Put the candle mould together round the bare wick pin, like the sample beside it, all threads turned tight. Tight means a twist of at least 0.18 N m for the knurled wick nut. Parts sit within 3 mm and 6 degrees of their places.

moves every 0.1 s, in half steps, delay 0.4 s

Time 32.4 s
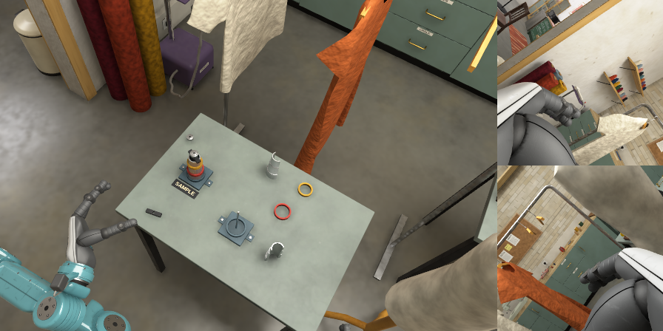C560 R551698267471500596595516529096t515488623i521606624m504606625e592737187 L447686330575486565563485424096t515512623i521394624m504394625e373726307

hold
R500498500 L500498500
R498490499e497492500 L498490499e495492493
R497482497e496486499 L497482497e492480488
R497474497e494480495 L495474496e488470486
R497466497e493472492 L498468496e490462484
R498460499e491468492 L501460498e488456483
R500452500501500498500e489464494 L500452500501500498500e489452481
R500448500e489460494 L498448499e489450478
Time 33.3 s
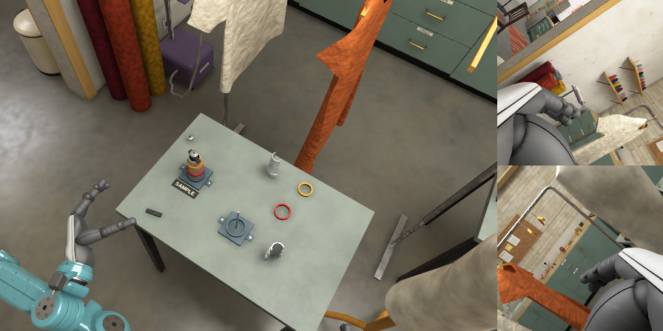C560 R550695267471500596595515529096t515488623i521606624m504606625e591734187 L447683330575486565563485424096t515512623i521394624m504394625e372722305

R500456500e489464494 L498456499e491452482
R500462500e491466492 L500462500e490454487
R500458500e491464492 L500460500e491452485
R501460498e492464491 L500460500e492452488
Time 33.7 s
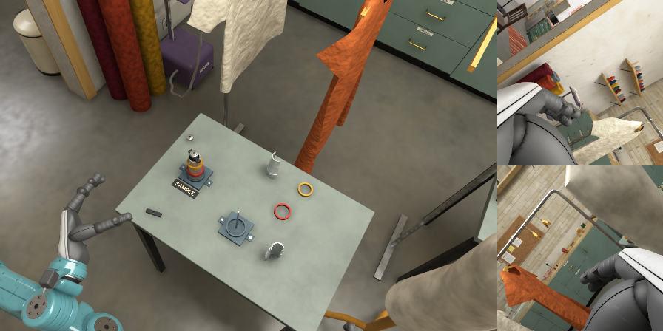C560 R550686266471500596595515529096t515488623i521606624m504606625e589725186 L446673330575485565563485424096t515512623i521394624m504394625e370711300

R500460500e492464491 L500460500e492452488
R500458500e491462492 L500458500e492452488
R500460500e491462492 L500460500e493452489
R500460500e492462494 L500458500e494452488
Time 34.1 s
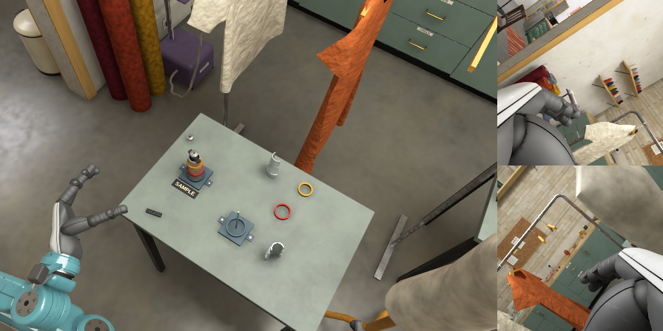C560 R550676266471499596595514529096t515488623i521606624m504606625e587718184 L446664329574485565563485424096t515512623i521394624m504394625e368701297

R500460500e492462494 L500460500e494452488
R500458500e492462494 L500458500e494450488
R500458500e492462494 L502460501e493450489
R500458500e492460494 L502458501e495450491
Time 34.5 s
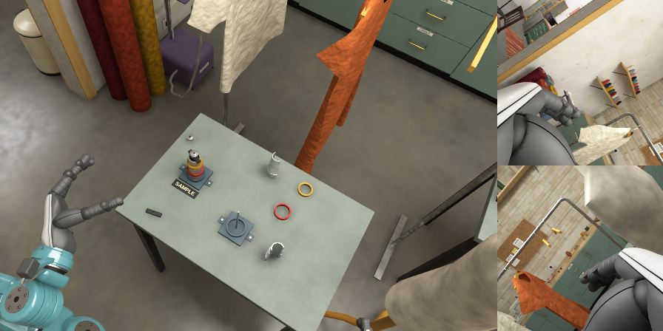C560 R550667266471500596595514529096t515488623i521606624m504606625e585710183 L446655329575485565563485424096t515512623i521394624m504394625e366690295

R502460501e492462494 L500458500e495452491
R502458501e494460495 L500458500e496452489
R502460501e494462495 L500460500e496454489
R500462500e494464495 L500462500e496456492
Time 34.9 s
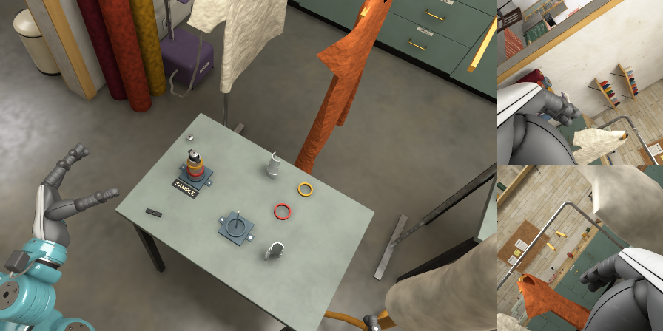C560 R550658266471500596595515529096t515488623i521606624m504606625e584701181 L446646330575485565563485424096t515512623i521394624m504394625e365680292

R500464500e495466496 L502464501e495456493
R500462500e495464496 L502462501e496454492
R502460501e495462496 L500460500e496454492
R502460501e495462496 L500460500499500502500e498454493
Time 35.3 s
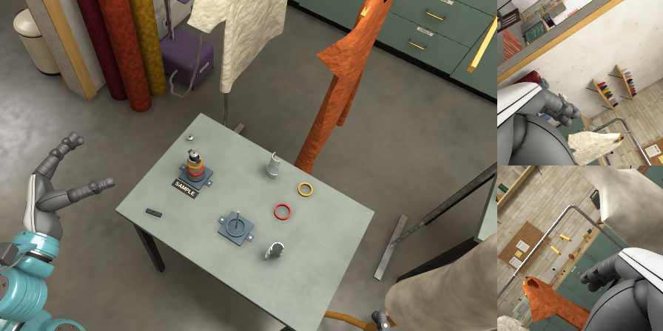C560 R550649267471500596595515529096t515488623i521606624m504606625e582693180 L446637330575485565563485424096t515512623i521394624m504394625e364669290

R502460501499500502500e494462498 L500460503e498454493
R502462501e495462496 L502462501e498454493
R500462500e495462496 L502460501e498454493
R501460498e497464497 L500460500e498454493
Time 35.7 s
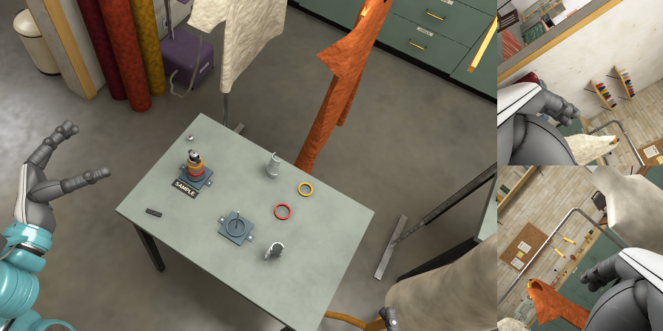C560 R550641267471499596595515529096t515488623i521606624m504606625e581685179 L447629330575485565563485424096t515512623i521394624m504394625e363659289

R502458501e496462499 L500458500e498454493
R502462501e497462497 L502462501e498454493
R502468501e498466496 L502468501e497458495
R500476500e498472496 L502476501e496464499
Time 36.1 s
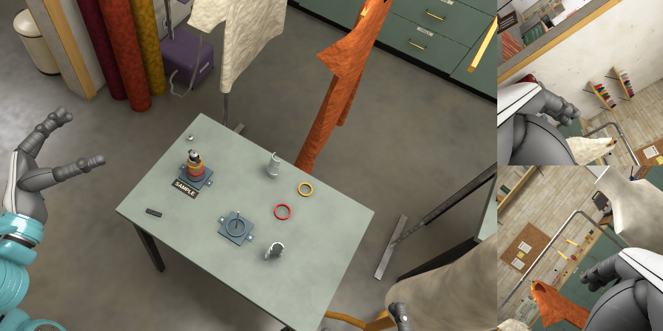C560 R550633267471500596594515529096t515488623i521606624m504606625e580677179 L447620330575486565563485424096t515512623i521394624m504394625e362649287

R500484500e498482499 L500484500e498476499
L500492500e500488497
R502498501
hold
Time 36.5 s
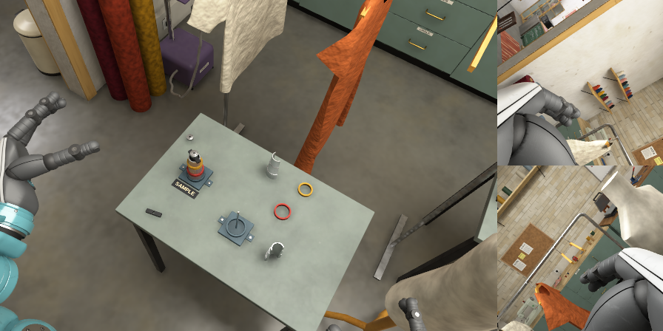C560 R550625267471500596594515529096t515488623i521606624m504606625e579670178 L447612330575486565563485424096t515512623i521394624m504394625e362640286

L500498500
hold
hold
B502503495
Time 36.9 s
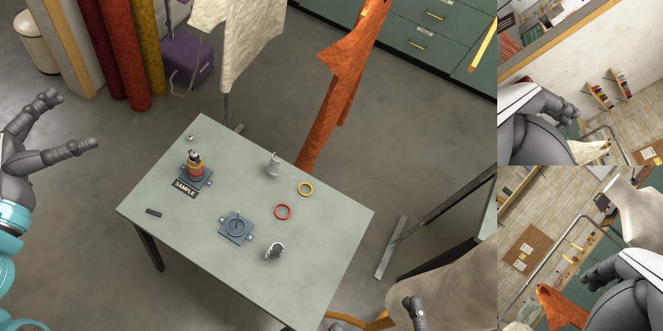C560 R551624267471500596594515529096t515488623i521606624m504606625e579669178 L447611330575486565563485424096t515512623i521394624m504394625e362639286

B507511483
B513521469
B518530456
B523537445
B527542436
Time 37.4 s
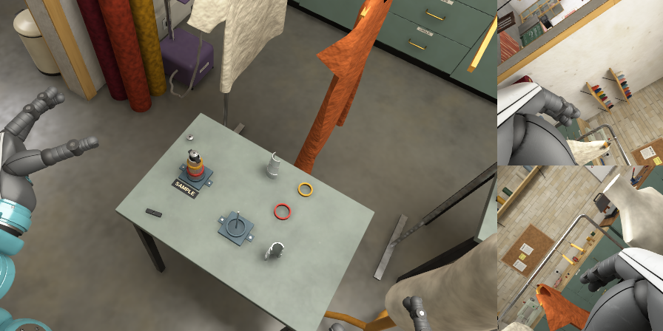C560 R551623266472500596595515528096t515488623i521606624m504606625e578669177 L449611331575485564562485423096t515512623i521394624m504394625e363639290

B530545431
B531546429
B530544431
B527541436
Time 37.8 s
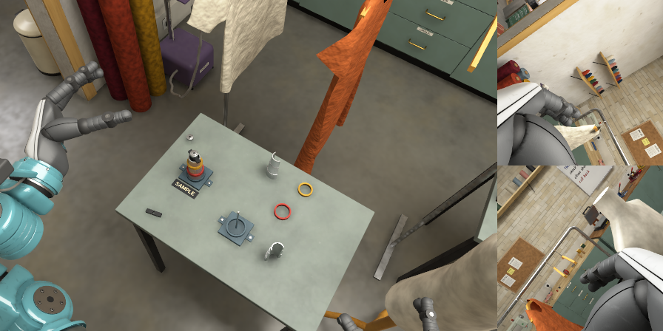C560 R555623269486500599598515514096t515488623i521606624m504606625e568669176 L463611348584485552550485415096t515512623i521394624m504394625e374639323

B524537444
B519530454
B514521467
B508512481
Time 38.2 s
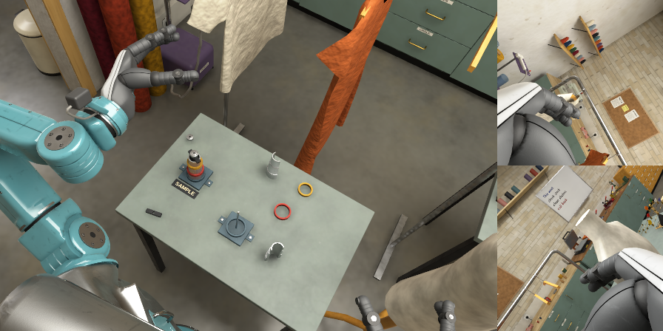C560 R562623271508500600598515492096t515488623i521606624m504606625e554669177 L489611368593486533531485406096t515512623i521394624m504394625e396639361

hold
hold
hold
hold
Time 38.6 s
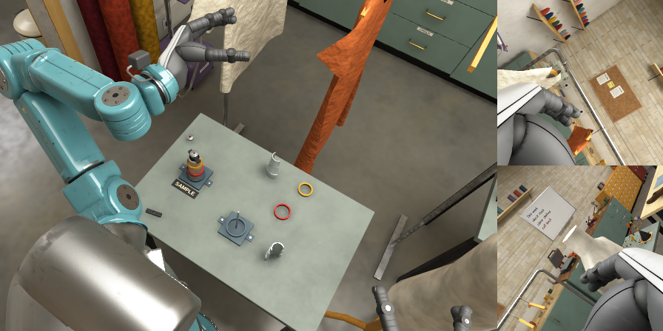C560 R566624271521500598597515479096t515488623i521606624m504606625e548669179 L507611377597486521518485403096t515512623i521394624m504394625e411639379

hold
hold
hold
hold
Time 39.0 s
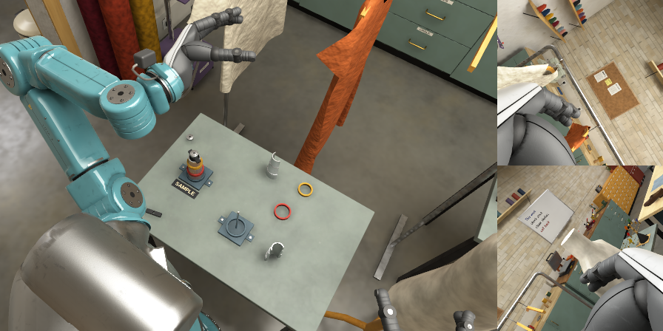C560 R566623270521500598597515479096t515488623i521606624m504606625e548669178 L507611375597485520518485403096t515512623i521394624m504394625e410639379

hold
hold
hold
L504504498497502500500
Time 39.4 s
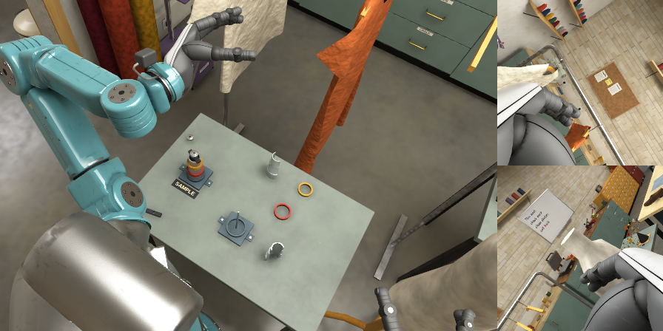C560 R566623270521500598597515479096t515488623i521606624m504606625e548669178 L507611376597485520518485403096t515512623i521394624m504394625e410639379

L510514498493506502500
L518524494486512504500
L525534492478518505500e504510511
L533544485469524506500e504514514
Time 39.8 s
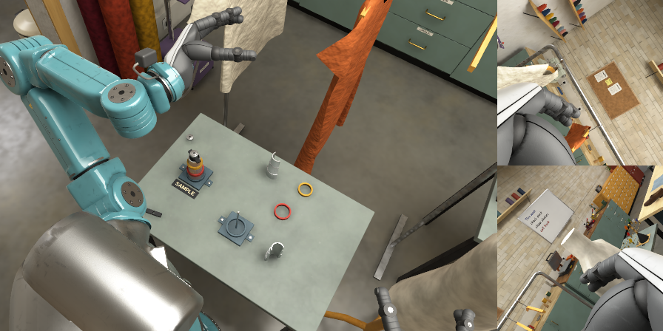C560 R566623270521500598597515479096t515488623i521606624m504606625e548669178 L507611376597486520518485403096t515512623i521394624m504394625e411639379

L536554478464530507500e509518518
L539560467458534507500e512522523
L539562457448538507500e516524525
L538564446440540508500e519528528
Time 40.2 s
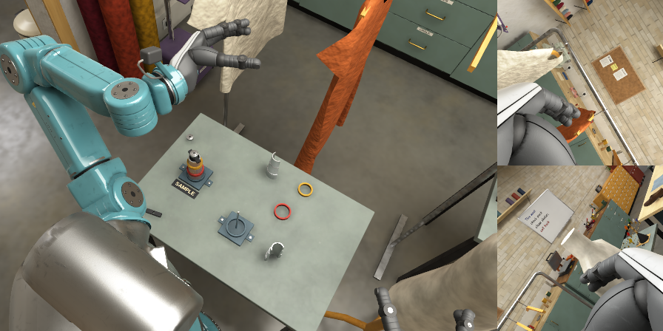C560 R566623270521500598597515479096t515488623i521606624m504606625e548669178 L511617374599491511508473404096t515512623i521394624m504394625e412641381

L534558432433542507500e520530529
L527550422423546507500e522536530
L518536414415546506500e525542533
L510520411407544507500e527546534
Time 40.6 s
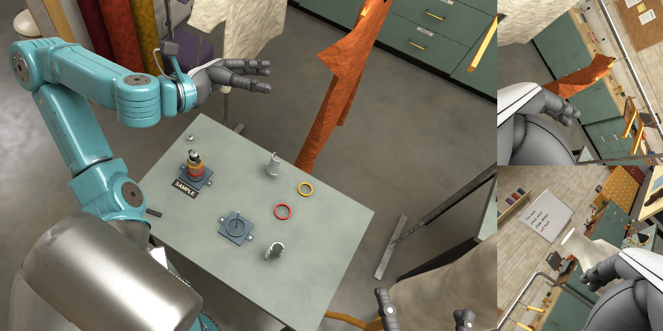C560 R566623270521500598597515479096t515488623i521606624m504606625e548669178 L520630365599496487487441420096t515512623i521394624m504394625e415646387

L503500413398542508500e531548532
L497478423392540510500e532552531
L495460442386538511500e534556528
L495446465381534515500e536560526
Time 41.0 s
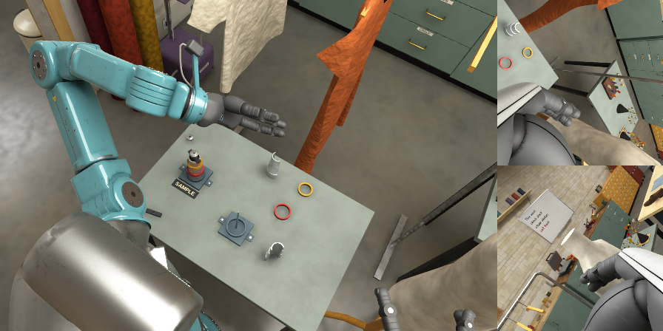C560 R566623270521500598597515479096t515488623i521606624m504606625e548669178 L524640346591485461473407474096t515512623i521394624m504394625e421654393

L501438493376530521500e540564524
L509438520373526527500e541562520
L525450548374522532500e540564517
L544468573373516537500e543568514
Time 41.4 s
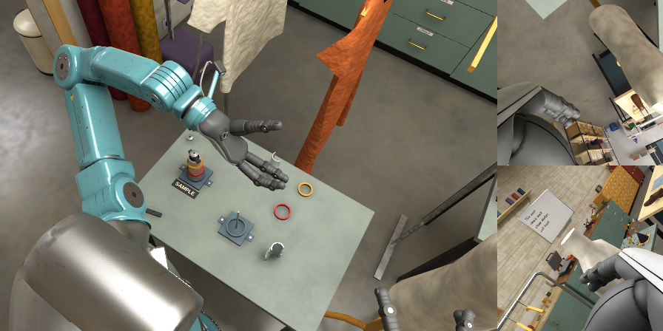C560 R566623270521500598597515479096t515488623i521606624m504606625e548669178 L523633332582458461486419557096t515512623i521394624m504394625e427665398

L563498594373510544500
L578534604377508550500e540572504
L586572600384506558500e542574498
L589608581392506565500e545572492
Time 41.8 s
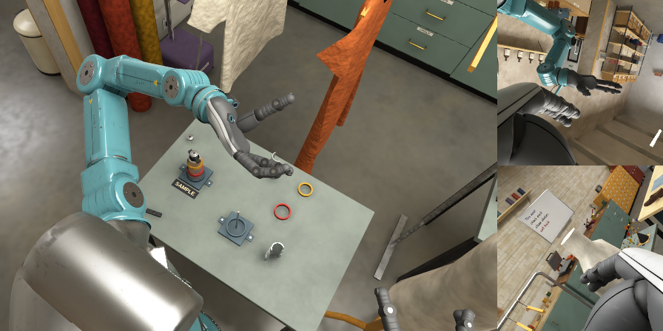C560 R566623270521500598597515479096t515488623i521606624m504606625e548669178 L527621339588454491510499600096t515512623i521394624m504394625e436678402

L581638555400506571500e537568489
L570654525408508573500e534564486
L552662496417512575500e532560482
L537668473427514575500e533558478
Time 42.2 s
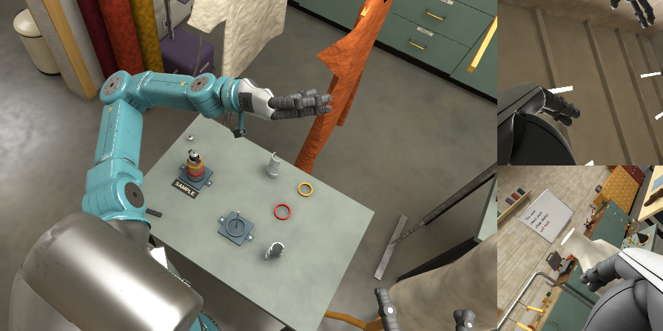C560 R566623270521500598597515479096t515488623i521606624m504606625e548669178 L545633361599497511496579561096t515512623i521394624m504394625e445693401

L526684462441514581500e530560475
L519710467462514582500e529566467
L508722473483516579500e523568462
L491714470495522570500e518562461
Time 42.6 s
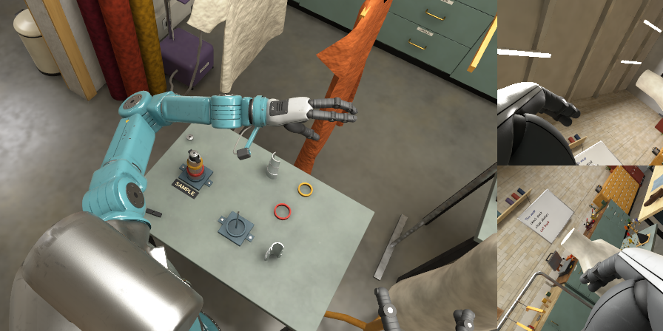C560 R566623270521500598597515479096t515488623i521606624m504606625e548669178 L558668363585551487449586504096t515512623i521394624m504394625e452707397

L474686462498528560500e516554461
L462654454497532549500e512546463
L459624452496530537500e508538468
L461596456496526530500e507532472
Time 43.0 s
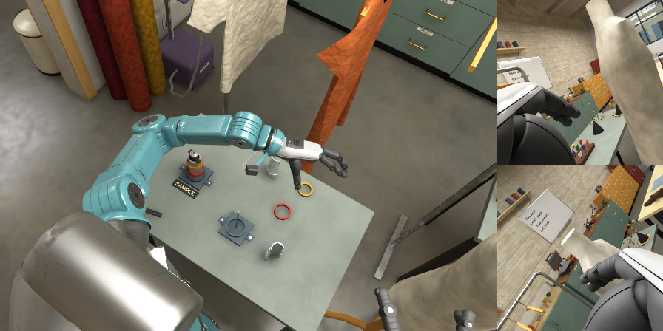C560 R566623270521500598597515479096t515488623i521606624m504606625e548669178 L560715355541584463409542496096t515512623i521394624m504394625e457721389

L465570464496522525500e506524477
L474548474495516516500e503516484
L484526485498510509500e502508491
L493510492
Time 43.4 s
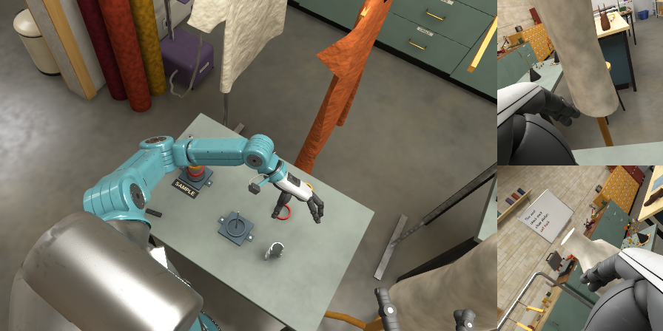C560 R566623270521500598597515479096t515488623i521606624m504606625e548669178 L550747345501590457402510517096t515512623i521394624m504394625e459730382

L500500500500500500500
L502500501
hold
hold
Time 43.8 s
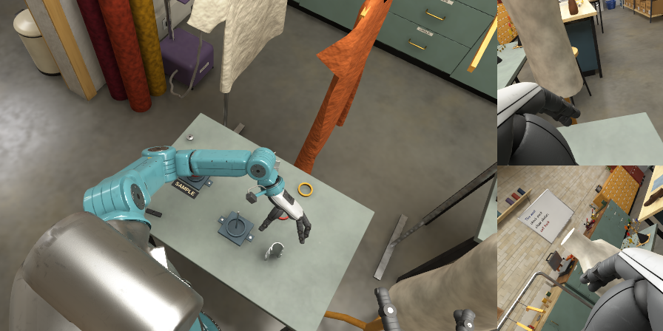C560 R566623270521500598597515479096t515488623i521606624m504606625e548669178 L544756340487588455404500528096t515512623i521394624m504394625e459733380

Li499500500m500505500
Li497500500m500529496
Li496500500m501554477
Li495500500m502554460
Lm502533455
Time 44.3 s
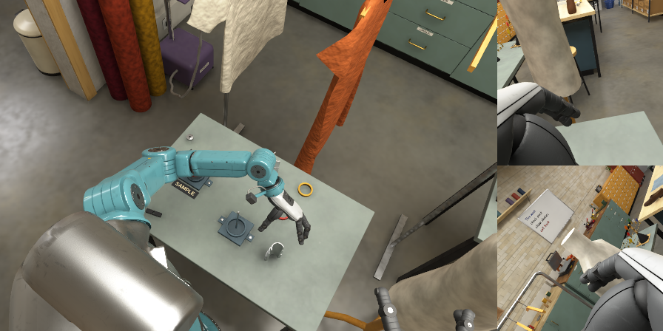C560 R566623270521500598597515479096t515488623i521606624m504606625e548669178 L544756340487588455404500527096t515512623i521394624m504394625e459733380

Lm501512470
Lm500501488
Lm500501496
hold
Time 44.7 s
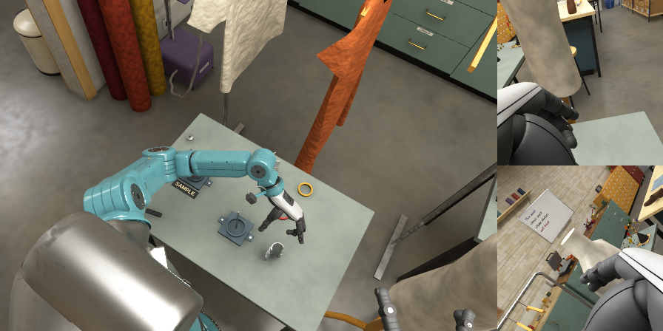C560 R566623270521500598597515479096t515488623i521606624m504606625e548669178 L544756340487588455404500527074t515512623i517395624m505451596e459733380

L500502500500498500500t500497501i500509502
L500512500500492500500t500491502i500514502m500500499
L497524500500486500500t500489501i500516501
L496528502500476500500t500488501
L496528505500468500500t500490500i500504500
